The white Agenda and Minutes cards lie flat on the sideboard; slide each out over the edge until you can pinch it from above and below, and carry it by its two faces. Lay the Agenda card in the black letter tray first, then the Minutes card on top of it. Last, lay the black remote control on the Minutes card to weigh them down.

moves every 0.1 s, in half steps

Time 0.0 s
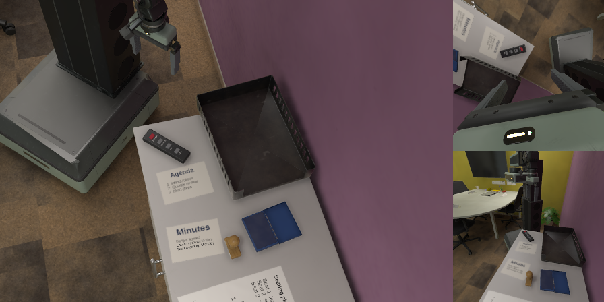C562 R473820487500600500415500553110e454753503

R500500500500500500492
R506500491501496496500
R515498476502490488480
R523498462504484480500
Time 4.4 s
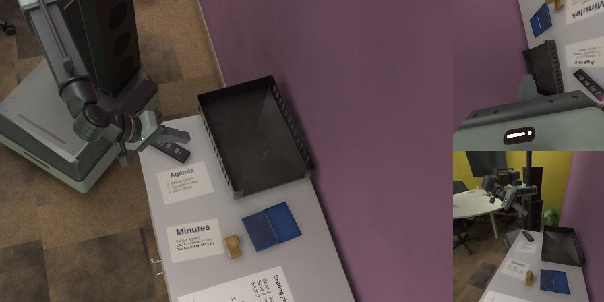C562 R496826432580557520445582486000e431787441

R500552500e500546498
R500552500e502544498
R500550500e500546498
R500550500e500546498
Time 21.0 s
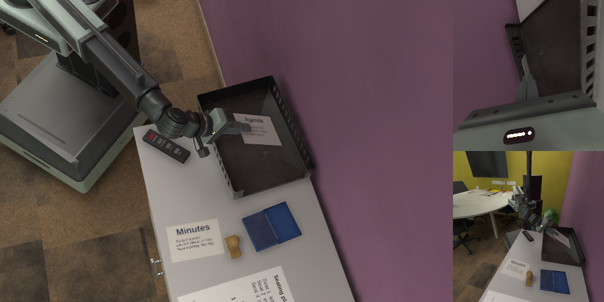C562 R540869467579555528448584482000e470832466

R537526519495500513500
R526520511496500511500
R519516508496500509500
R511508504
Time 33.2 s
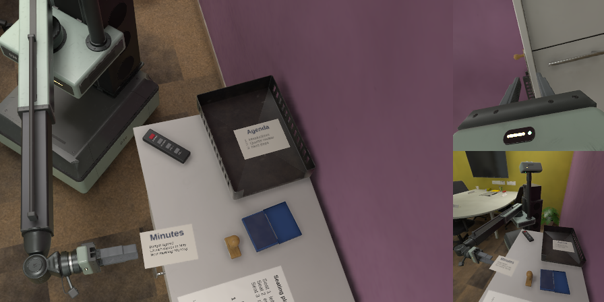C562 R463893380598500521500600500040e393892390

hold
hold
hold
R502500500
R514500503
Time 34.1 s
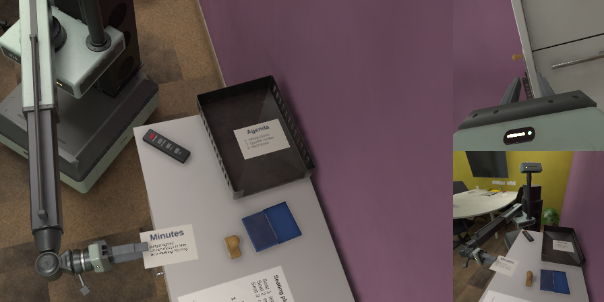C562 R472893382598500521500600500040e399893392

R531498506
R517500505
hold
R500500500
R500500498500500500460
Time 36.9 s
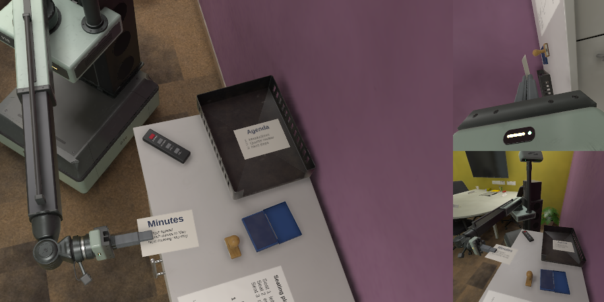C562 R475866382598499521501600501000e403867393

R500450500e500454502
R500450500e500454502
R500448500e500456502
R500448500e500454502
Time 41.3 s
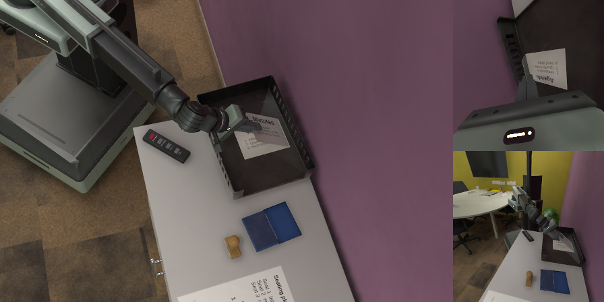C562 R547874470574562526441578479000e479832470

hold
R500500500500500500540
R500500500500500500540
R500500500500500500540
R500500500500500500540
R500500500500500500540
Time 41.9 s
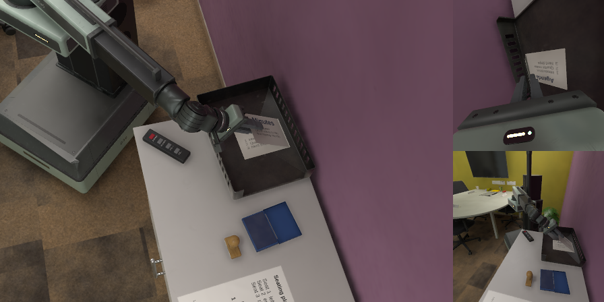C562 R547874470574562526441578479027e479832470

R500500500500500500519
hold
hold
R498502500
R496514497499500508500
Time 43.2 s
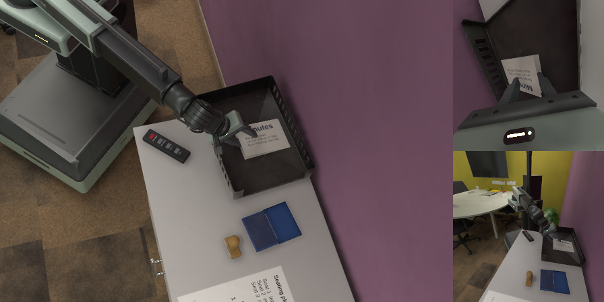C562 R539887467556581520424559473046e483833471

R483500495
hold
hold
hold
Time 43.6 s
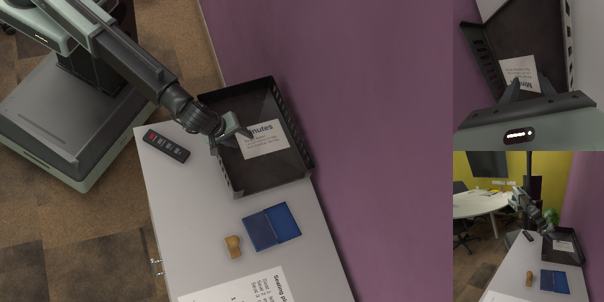C562 R537887467556581520424559473046e481833470

hold
R500492498e502490502
R500478500e502476502
R498460500e498464502
R498448500e494456501
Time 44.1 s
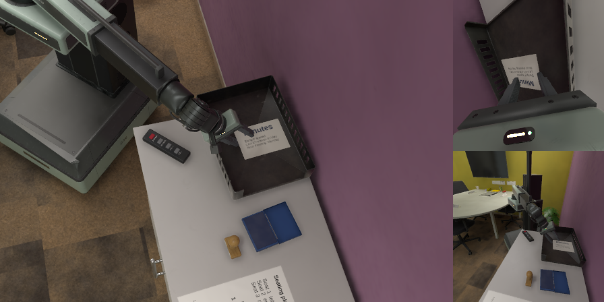C562 R537883467556581520424559473046e481828470

R500442500e494454499
R500444500e496454501
R500448500497500504500e498454502
R500448500e498454502
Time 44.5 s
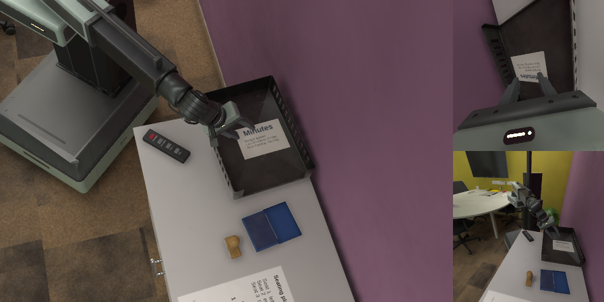C562 R537872467557580520425560473046e480818470

R500448500e500456500
R500448498e498456500
R500454500e504454501
R500468500e506464503
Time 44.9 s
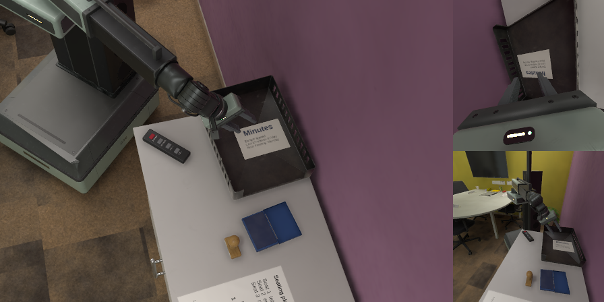C562 R537862466556581519424559473046e481808470

hold
hold
hold
hold
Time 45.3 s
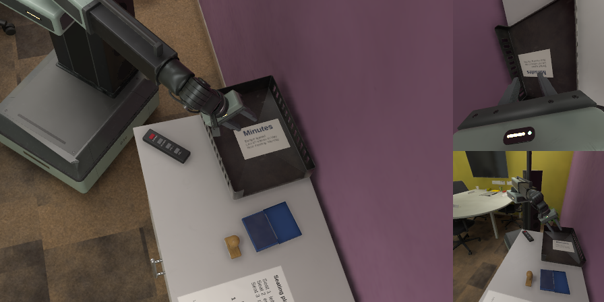C562 R537861466555581519423558473046e481806470

R498500500
R487504494492498501500
R472508487484494501505
R459512480477490504500
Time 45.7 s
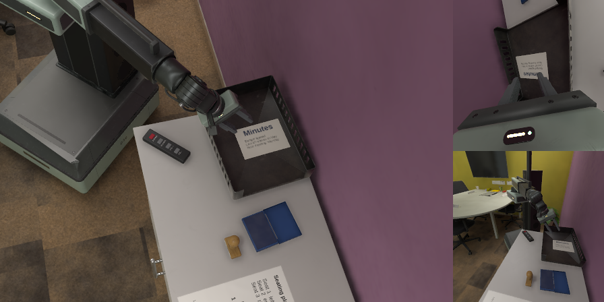C562 R533862465554583514424556466046e479806472

R449516478472486507508
R441516479470484509500
R439516481472484511511
R434516482473484513500
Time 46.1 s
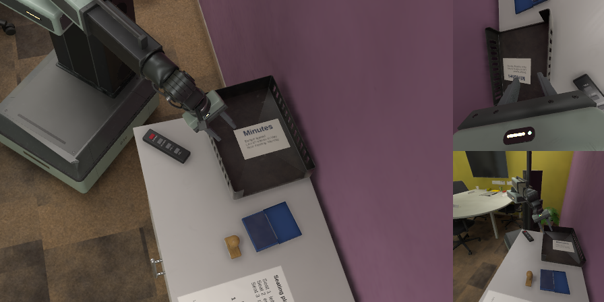C562 R521865460547588502426541447046e472806475

R432516485473482515515
R427514490477480516500
R424514494478480518510
R421514498480480519500
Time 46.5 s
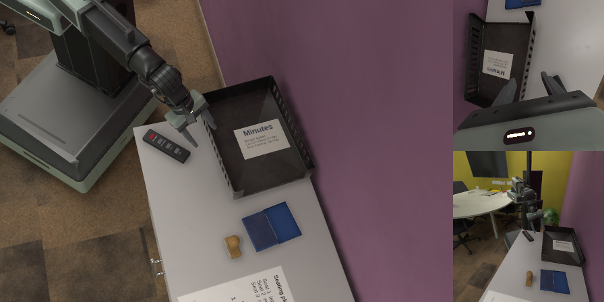C562 R505868459537592493431523431064e463806480

R418512501482480521504
R416512505486478522500
R417512509490478523500
R424510514492478521500
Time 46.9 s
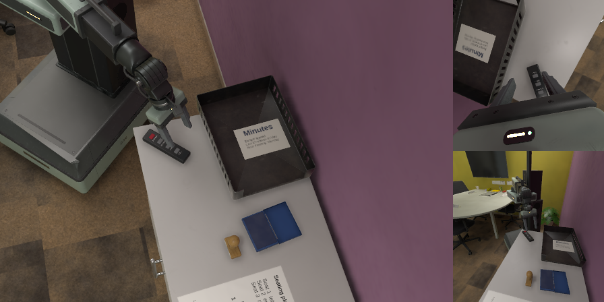C562 R487871460525596488441505419068e454806485

R438506515495482517500
R460504509498490510500
R479502504499494506503
hold
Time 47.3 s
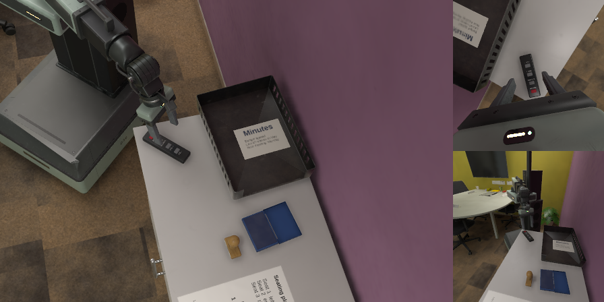C562 R480871462519597488447500415068e450806488

hold
R500500500
hold
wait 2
R500504500
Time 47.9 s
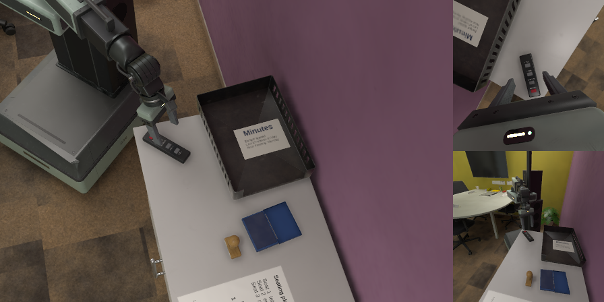C562 R480871462519597488447500415071e450806488

R500516500e500516500
R500532500e500532500
R500546500e502542498
R500556500e505546497
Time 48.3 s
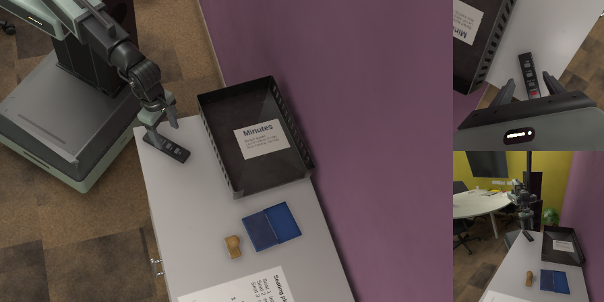C562 R480879462519598488447500415071e450812488

R500560500e505546495
R500558500e503546496
R500556500e500546500
R500548500e498544502
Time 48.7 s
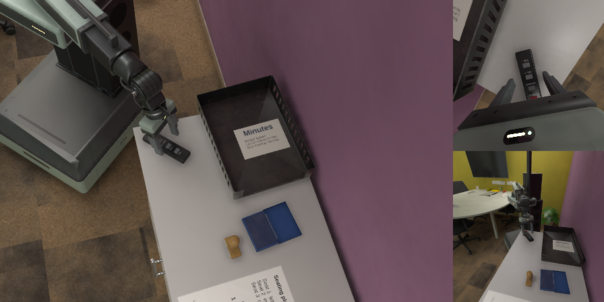C562 R480889462518598489447500415071e450822488

R500534500e495536503
hold
hold
hold
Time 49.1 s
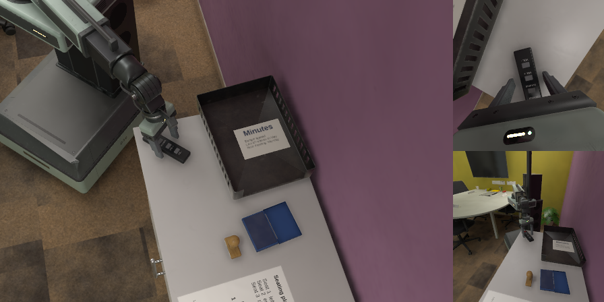C562 R480892462519597488447500415071e450827488

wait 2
R500500500500500500460
R500500500500500500460
R500500500500500500460
hold
R500500500500500500460
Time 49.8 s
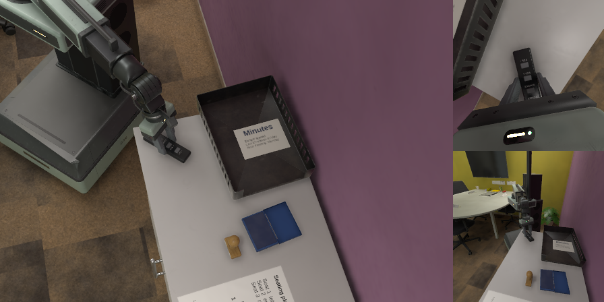C562 R480892462519597488447500415042e450826488

R500500500500500500490
R500500500500500500490
R500500500500500500490
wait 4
R500498500
R500488500e500488500
R500472500e500472500
R498454500e498460502
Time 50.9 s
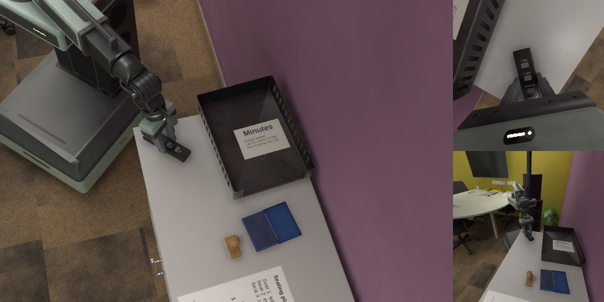C562 R480889462519597488447500415042e450824488

R498442500e493454505
R500440500e493454503
R500442500e497454504
R500444500e500456502
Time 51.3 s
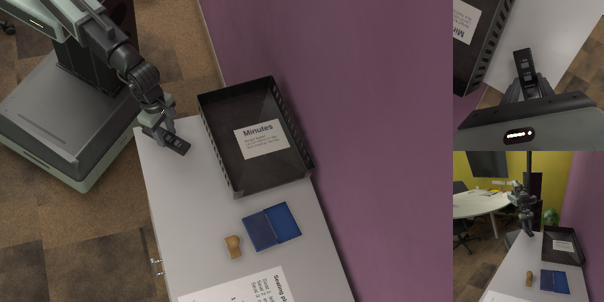C562 R480879462520597487447500415042e449814488

R500444500e500456502
R500450500e502456498
R500464500e505462497
R500482500
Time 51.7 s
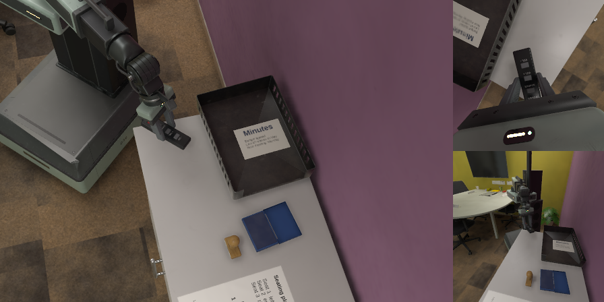C562 R480870462519597488447500415042e450804488

hold
hold
R530500503500490500500
R562500507500480500500
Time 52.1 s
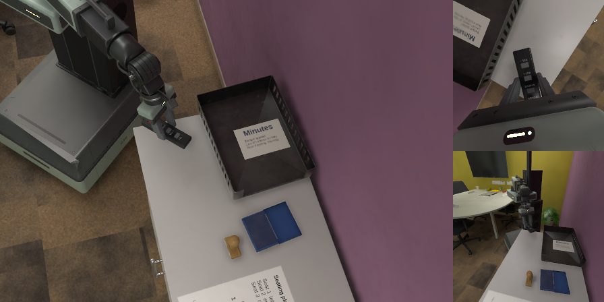C562 R482869462519597489450500414042e452804488

R592500511500470500500
R605500513500464500500
R609500514500462498500
R609500514500462498500
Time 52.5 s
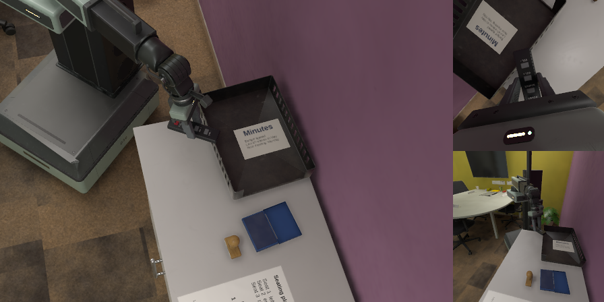C562 R503869465521598494472500404042e470804485

R609498516500460498500
R609498516500460500500
R603498515500462500500
R603498517500462498500
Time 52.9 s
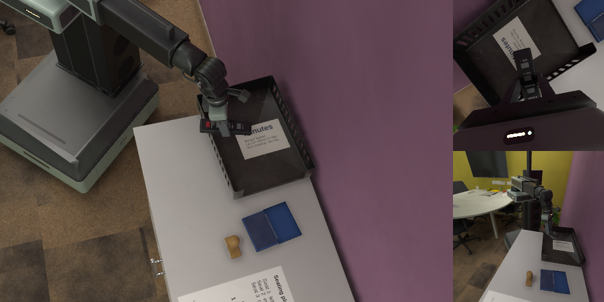C562 R526869468522598500501500400042e491804482

R601500517500462498500
R597500516500462498500
R583498511500468498500
R561498509500476498500
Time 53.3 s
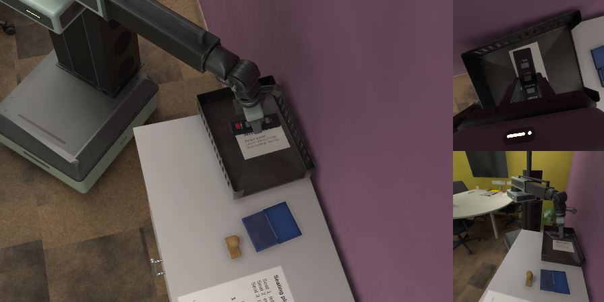C562 R546870471521598506527500404042e511804480

R534498504500486500500
R512500502
hold
hold
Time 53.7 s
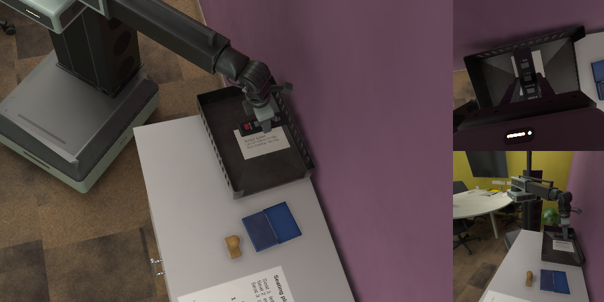C562 R551869471521598508533500406042e515804480

hold
R500508500e498510502
R500524500e498526502
R500542500e500538502
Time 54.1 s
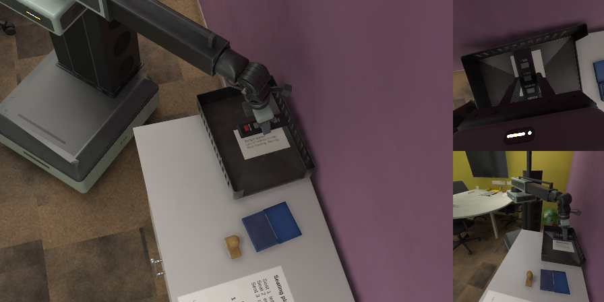C562 R551873471521598508533500406042e515806480

R500554500e502546502
R500558500e504546503
R500558500500500498500e502546502
R500556500e500546502
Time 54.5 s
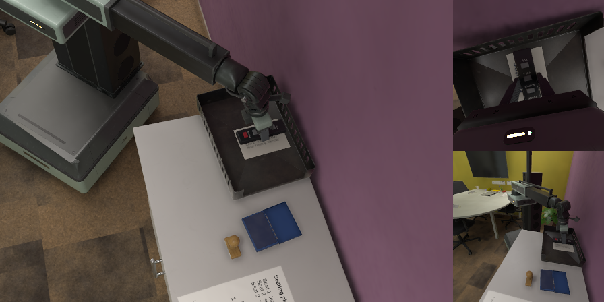C562 R551883472520598507533500406042e516816480

R498552500e498544500
R498546500e494544499
R500530500e496532499
hold
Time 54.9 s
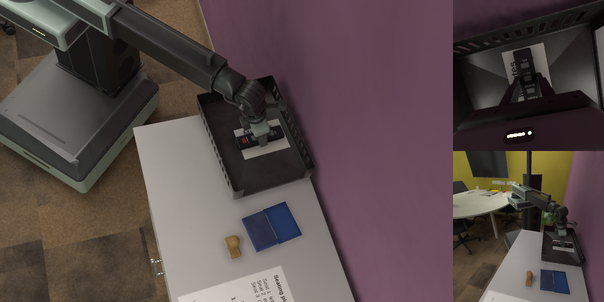C562 R551891471521597507533500406042e515825480

hold
hold
hold
R500500500500500500534
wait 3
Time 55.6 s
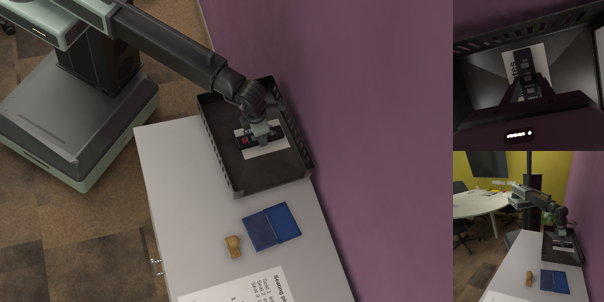C562 R551891471521597507533500406042e515825480

hold
hold
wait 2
R500496500
R500486500e500486500
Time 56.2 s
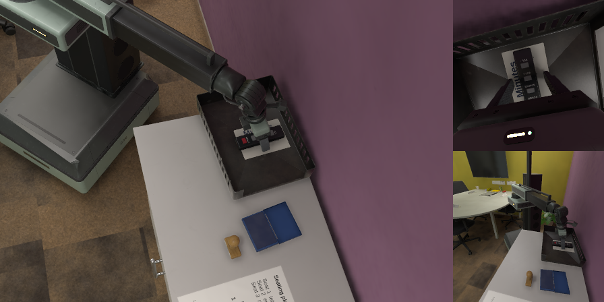C562 R551890471521597507533500406076e515825480

R500472500e500472500
R500458500e498462500
R500446500e496456499
R500440500e492454499
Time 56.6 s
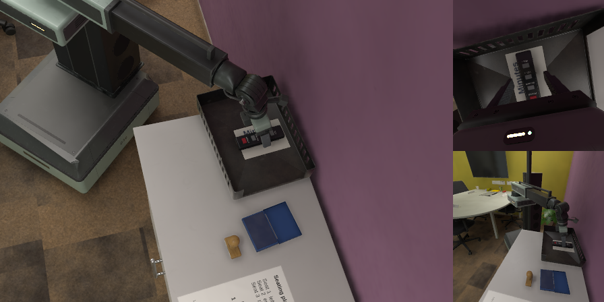C562 R551883472522597508533500406076e515818480

R500440500e494454499
R500442500e498456500
R500444500e500454500
R500444500e500454500
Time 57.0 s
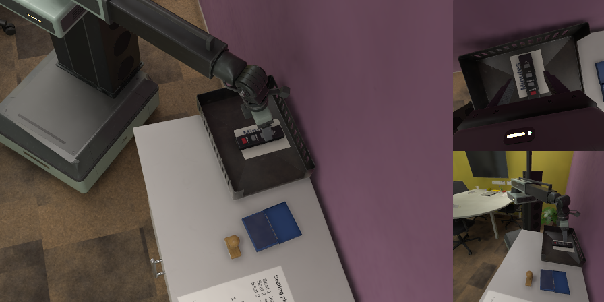C562 R551873471523597508533500406076e514807479

R500444500e500456500
R500442500e498456500
R500444500e498456500
R500452500e504456501
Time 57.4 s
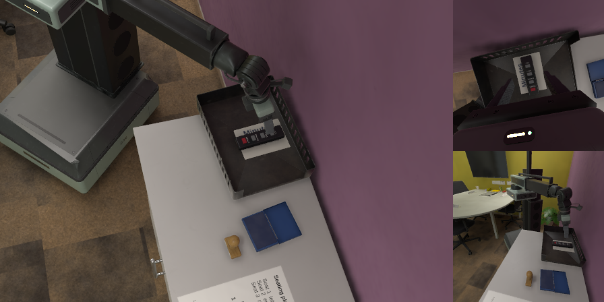C562 R551863471523597508533500406076e514797479

R500464500e506464503
hold
hold
hold
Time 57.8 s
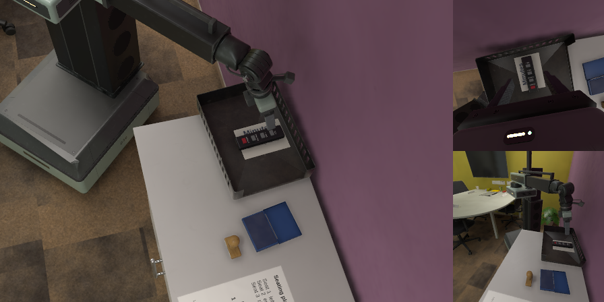C562 R551858471521597507533500406076e515793480

hold
hold
hold
hold
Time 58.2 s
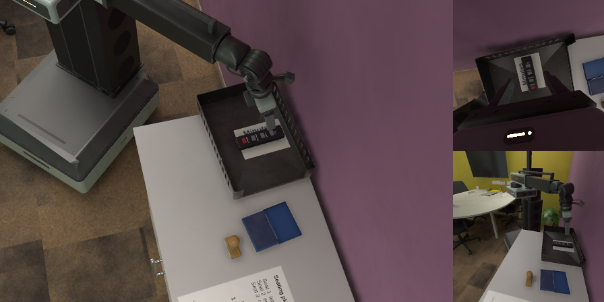C562 R551858471521597507533500406076e515793480

hold
hold
hold
hold
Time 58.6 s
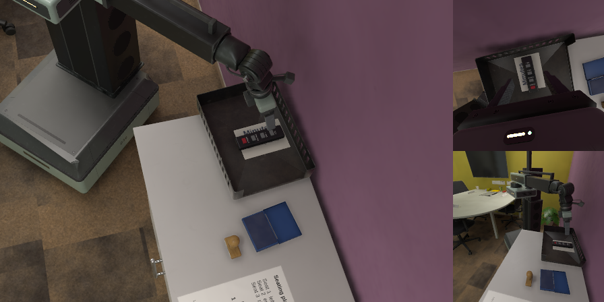C562 R551858471521597507533500406076e515793480

done
